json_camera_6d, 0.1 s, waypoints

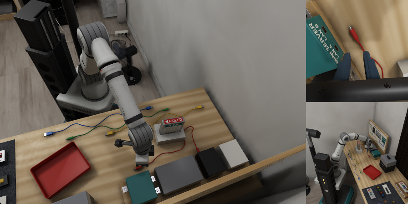R -40 246 862, 1 62 79, -1 -79 62, 23. Base. Camera 940, 9 -54 -84
{"arm": {"position": [-0.040, 0.246, 0.862], "rotation": [-1.000, 0.008, 0.001, -0.005, -0.787, 0.617], "gripper": 0.023}, "base": [0.000, 0.000, 0.000]}

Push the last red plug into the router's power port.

{"arm": {"position": [-0.044, 0.258, 0.865], "rotation": [-0.940, 0.113, -0.322, -0.283, -0.785, 0.551], "gripper": 0.023}, "base": [0.000, 0.000, 0.000]}
